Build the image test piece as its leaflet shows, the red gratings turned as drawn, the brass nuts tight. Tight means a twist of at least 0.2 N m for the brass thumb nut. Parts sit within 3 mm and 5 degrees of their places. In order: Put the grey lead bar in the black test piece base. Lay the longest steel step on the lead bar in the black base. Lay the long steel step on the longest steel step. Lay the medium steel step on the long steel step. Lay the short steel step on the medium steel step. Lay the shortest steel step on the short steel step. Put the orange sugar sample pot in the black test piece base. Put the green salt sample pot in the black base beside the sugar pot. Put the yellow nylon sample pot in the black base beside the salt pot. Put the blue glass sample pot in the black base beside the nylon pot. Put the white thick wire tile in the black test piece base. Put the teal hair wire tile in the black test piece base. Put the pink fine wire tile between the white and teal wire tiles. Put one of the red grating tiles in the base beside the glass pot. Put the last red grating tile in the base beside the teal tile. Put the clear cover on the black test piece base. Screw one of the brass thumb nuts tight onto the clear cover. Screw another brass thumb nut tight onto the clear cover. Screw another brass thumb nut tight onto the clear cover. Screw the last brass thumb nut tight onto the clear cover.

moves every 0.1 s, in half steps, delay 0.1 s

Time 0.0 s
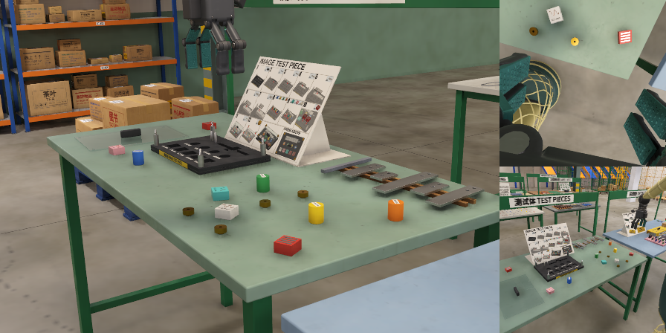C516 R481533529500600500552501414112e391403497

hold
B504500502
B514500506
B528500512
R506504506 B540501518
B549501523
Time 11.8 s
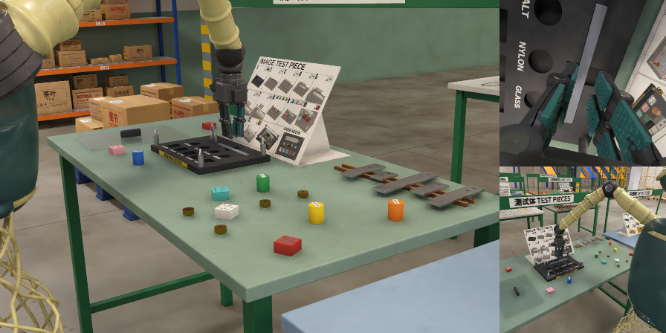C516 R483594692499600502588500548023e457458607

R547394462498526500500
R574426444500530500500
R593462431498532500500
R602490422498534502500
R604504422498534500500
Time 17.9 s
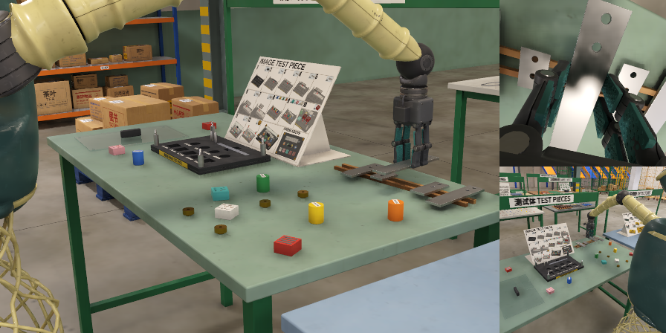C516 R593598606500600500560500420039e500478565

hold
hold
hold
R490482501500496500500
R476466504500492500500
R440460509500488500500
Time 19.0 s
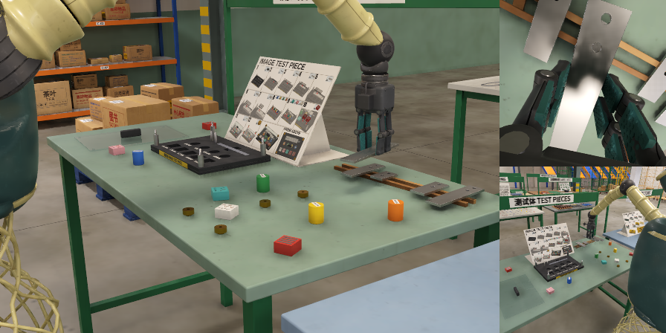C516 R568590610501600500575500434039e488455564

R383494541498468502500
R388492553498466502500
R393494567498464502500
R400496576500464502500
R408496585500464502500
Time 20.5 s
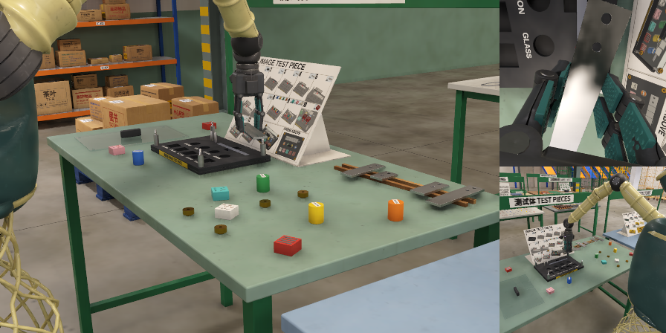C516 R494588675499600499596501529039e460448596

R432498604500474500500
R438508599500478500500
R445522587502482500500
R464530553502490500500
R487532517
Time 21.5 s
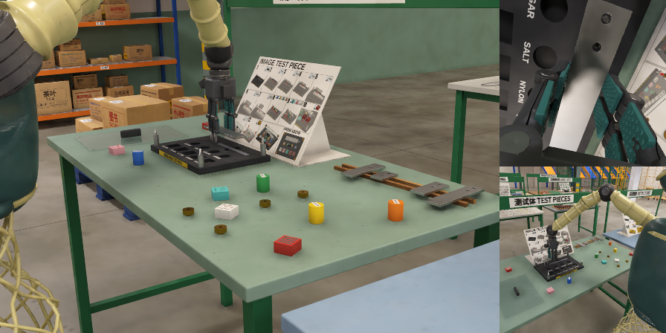C516 R475596705499600500586501552039e451463615

R500502500
R500506502500500498500
R500508502
R500506500
R500506498
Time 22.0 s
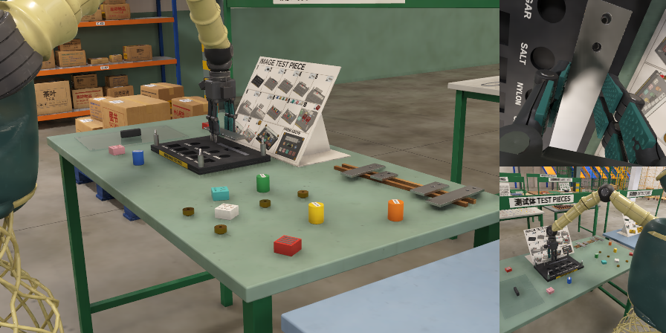C516 R475597706500600500586500552039e451464616

R500506498
R498512500
R498516500
R500520500
R500518500
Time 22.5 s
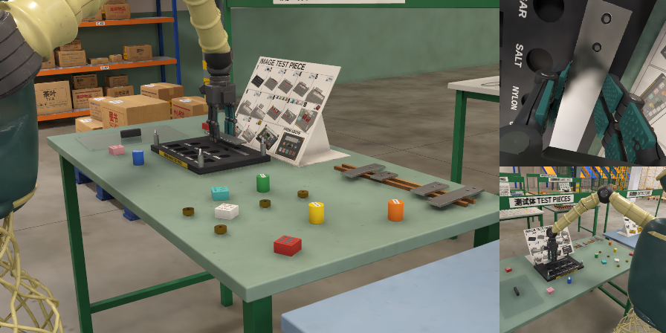C516 R475601706500600500586500552039e451467617

R498514498
R498512498
R500508500
R500506500
hold
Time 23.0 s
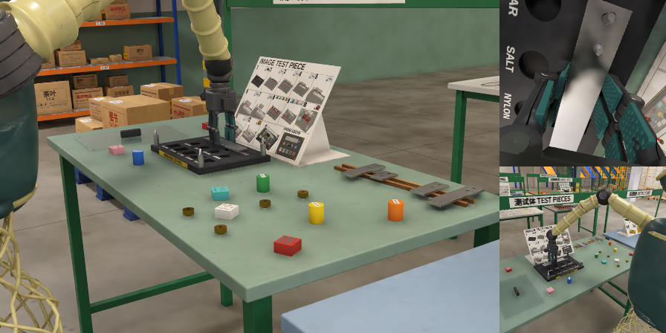C516 R475605706500600500586500552039e452470618

hold
hold
hold
hold
R502500498
hold
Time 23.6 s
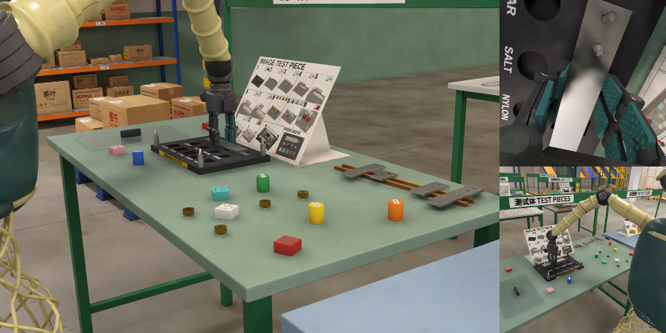C516 R475606706500600500586500552039e452470618

hold
R500500500500500500515
R500500500500500500509
hold
hold
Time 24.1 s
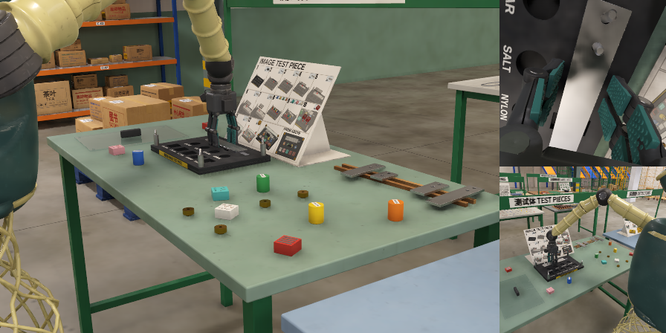C516 R475606706500600500586500552050e452470618

hold
hold
R500482500
R500458498
R504424496500506500500
R507400491500512500504
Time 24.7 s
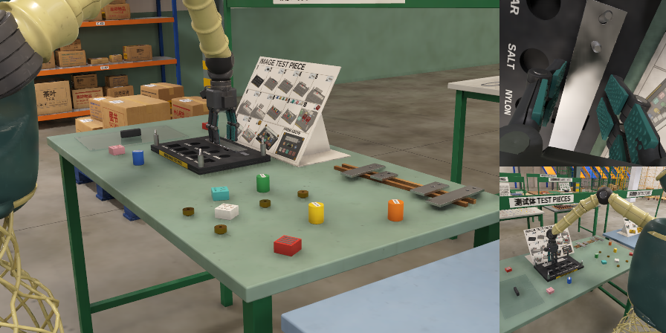C516 R475602706500600500586500552049e452467617

R521388480500514500500
R537394465498518500500
R562420445498520502500
R581452427498522502500
R592482419500524500500
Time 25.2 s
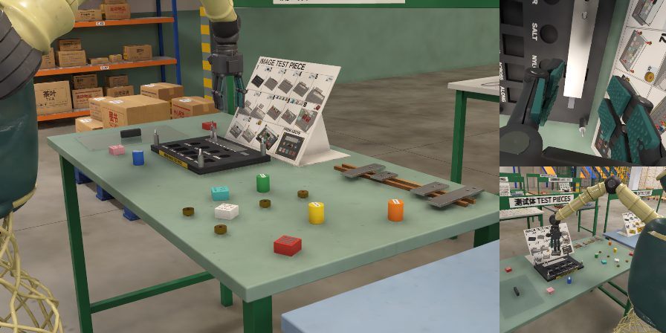C516 R483575698500600500592500539053e451450605

R594498416500524500500
R590504415498524500500
R592506415498526500500
R592506417500528500500
R594504416500528500500
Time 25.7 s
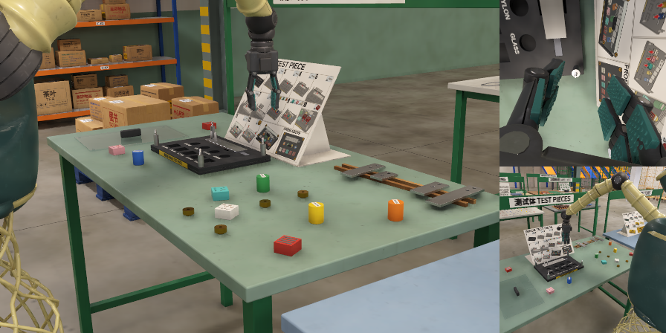C516 R509574675500600500599500516053e462445591

R592504417498528498500
R590504417498528498500
R590504419500528500500
R592506417500528500500
R594506414500528498500
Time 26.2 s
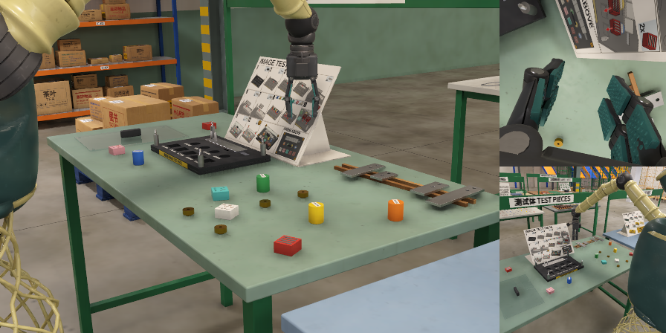C516 R534575652499600500599501489053e473446578

R592506415500530498500
R590504417498528498500
R590504417498528500500
R592504419500528500500
R592506417500528498500
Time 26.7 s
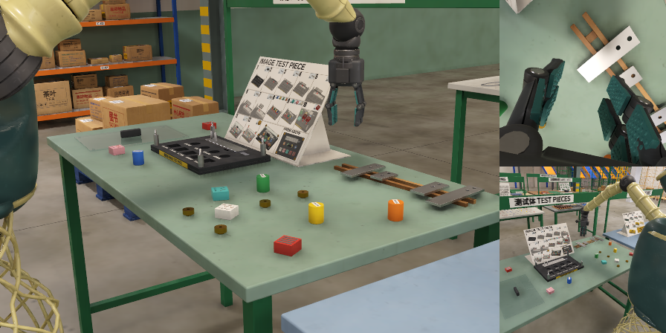C516 R560577628499600500592501462053e484451567

R590506417500528498500
R590504417500526498500
R590504417498524498500
R590504419500524498500
R592506417500524500500
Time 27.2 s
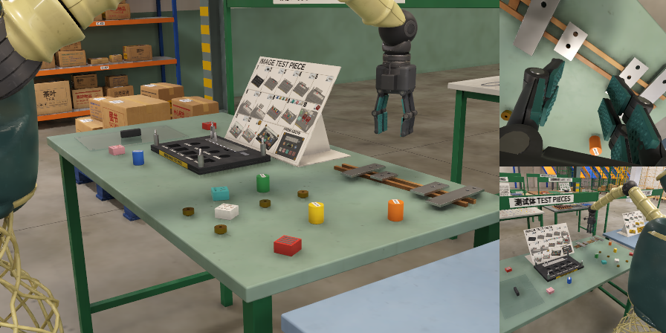C516 R585579605499600500580500440053e494460557

R590510417500522500500
R588526419500522498500
R579546428500520498500
R558574447500516498500
R536592469500514498500
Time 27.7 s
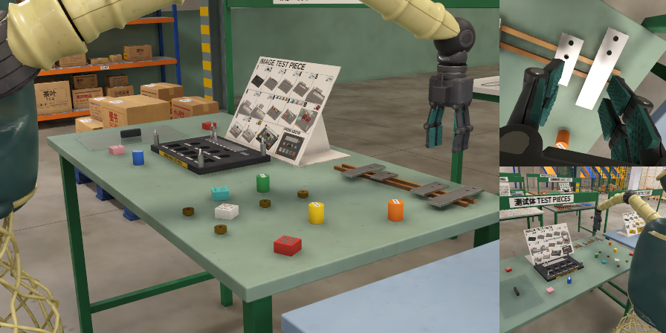C516 R610585582499600500565501424053e506479548

R515580487
R502550500
R496520504
hold
hold
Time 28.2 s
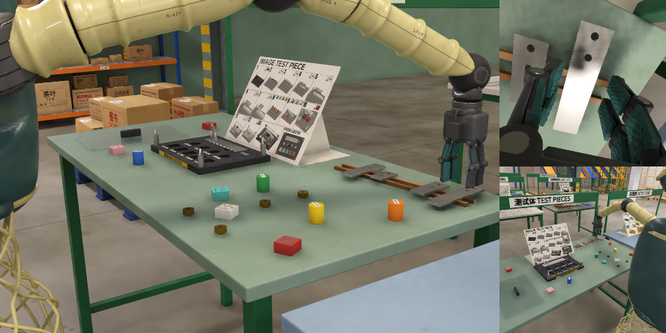C516 R615602578499600500560501420053e510494548

R498500500
R498502500
R498512502
R498526502
R498534502
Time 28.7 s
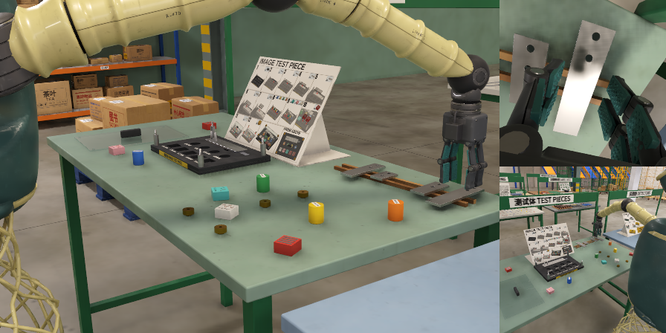C516 R615603578500600500560501420053e510495548

R498532502
R498518500
hold
hold
hold
